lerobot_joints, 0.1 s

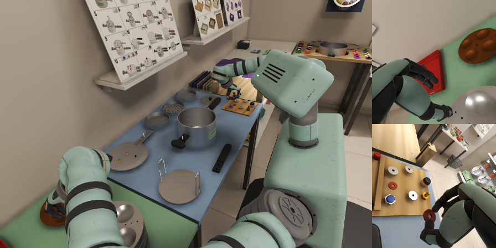R joints 113 94 -114 90 -137 129 -79, 436 -551 102, 1 0 -100, -71 -70 0, 8, tips 14 24 91, 15 52 92, 5 37 55. L joints 133 98 -110 110 -126 84 -139, 539 387 217, 0 0 -100, -91 -42 0, 44, tips 12 -11 105, 17 -67 105, 3 -68 105. Torso joints 165. Base. Camera 115 512 685, 43 -71 -56, -87 -49 -5
{"right_j1.pos": 113.3, "right_j2.pos": 93.9, "right_j3.pos": -114.4, "right_j4.pos": 89.5, "right_j5.pos": -137.3, "right_j6.pos": 129.4, "right_j7.pos": -79.2, "right_grip.pos": 10, "right_thumb_x.pos": 14.0, "right_thumb_y.pos": 24.1, "right_thumb_z.pos": 90.6, "right_index_x.pos": 15.3, "right_index_y.pos": 52.4, "right_index_z.pos": 91.6, "right_middle_x.pos": 5.4, "right_middle_y.pos": 36.8, "right_middle_z.pos": 54.6, "left_j1.pos": 133.2, "left_j2.pos": 97.6, "left_j3.pos": -110.0, "left_j4.pos": 110.3, "left_j5.pos": -125.6, "left_j6.pos": 83.8, "left_j7.pos": -138.6, "left_grip.pos": 55, "left_thumb_x.pos": 12.1, "left_thumb_y.pos": -10.8, "left_thumb_z.pos": 104.8, "left_index_x.pos": 17.5, "left_index_y.pos": -67.3, "left_index_z.pos": 105.3, "left_middle_x.pos": 3.2, "left_middle_y.pos": -67.5, "left_middle_z.pos": 105.3, "t1.pos": 165.1, "forward.pos": 0.0, "left.pos": 0.0, "turn_left.pos": 0.0}

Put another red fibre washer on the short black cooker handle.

{"right_j1.pos": 115.8, "right_j2.pos": 91.2, "right_j3.pos": -114.2, "right_j4.pos": 91.3, "right_j5.pos": -137.3, "right_j6.pos": 135.1, "right_j7.pos": -77.8, "right_grip.pos": 0, "right_thumb_x.pos": 14.6, "right_thumb_y.pos": 27.7, "right_thumb_z.pos": 88.9, "right_index_x.pos": 15.8, "right_index_y.pos": 48.8, "right_index_z.pos": 90.1, "right_middle_x.pos": 5.4, "right_middle_y.pos": 37.3, "right_middle_z.pos": 54.1, "left_j1.pos": 133.2, "left_j2.pos": 97.6, "left_j3.pos": -110.0, "left_j4.pos": 110.3, "left_j5.pos": -125.6, "left_j6.pos": 83.8, "left_j7.pos": -138.6, "left_grip.pos": 54, "left_thumb_x.pos": 12.2, "left_thumb_y.pos": -10.9, "left_thumb_z.pos": 104.8, "left_index_x.pos": 17.4, "left_index_y.pos": -66.6, "left_index_z.pos": 105.3, "left_middle_x.pos": 3.2, "left_middle_y.pos": -67.6, "left_middle_z.pos": 105.3, "t1.pos": 165.1, "forward.pos": 0.0, "left.pos": 0.0, "turn_left.pos": 0.0}
